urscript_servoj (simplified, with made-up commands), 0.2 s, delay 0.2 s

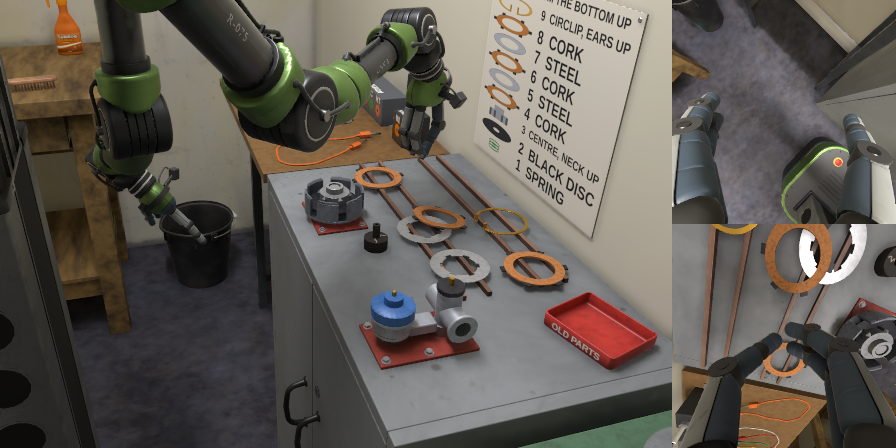R joints -40 37 64 -11 -65 -163, 593 195 1015, -4 -2 -100, -91 -42 5, 3, tips 0 -11 146, 12 10 146, -12 9 146. L joints 102 -9 75 37 -93 9, 145 509 738, 33 33 -88, 63 -77 -5, 126, tips 0 75 145, 12 -74 147, -12 -74 147. Torso joints 747. Base. Camera 86 -822 1500, 27 82 -50, 95 -31 2
right: servoj([-0.7066, 0.6462, 1.1210, -0.1850, -1.1371, -2.8442])
right: rq_move(249)
right: set_thumb([0.000, -0.011, 0.146])
right: set_index([0.012, 0.010, 0.146])
right: set_middle([-0.012, 0.009, 0.146])
left: servoj([1.7746, -0.1637, 1.3149, 0.6426, -1.6207, 0.1603])
left: rq_move(0)
left: set_thumb([0.000, 0.075, 0.145])
left: set_index([0.012, -0.074, 0.147])
left: set_middle([-0.012, -0.074, 0.147])
set_torso([0.747])
set_base([0.000, 0.000, 0.0000])

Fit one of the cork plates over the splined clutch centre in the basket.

right: servoj([-0.7053, 0.6403, 1.1069, -0.1829, -1.1054, -2.8463])
right: rq_move(247)
right: set_index([0.012, 0.010, 0.147])
right: set_middle([-0.012, 0.010, 0.147])
left: servoj([1.7744, -0.1632, 1.3141, 0.6427, -1.6205, 0.1605])
